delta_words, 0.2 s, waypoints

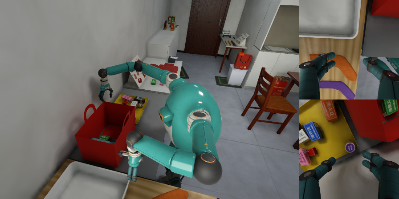R -345 769 1122, 1 100 0, -61 0 -79, 65, tips 0 -42 146, 12 41 147, -12 41 146. L -49 755 456, 0 100 0, 25 0 97, 68, tips 0 43 146, 12 -42 147, -12 -42 147. Base. Camera 986, 2 57 82, 100 -3 0

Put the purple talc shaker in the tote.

R left 2 down 53 away 2 tipleft 1 open 1t500499500i500501500m500500500 L right 0 open 1t500501500i500500500 B500500500
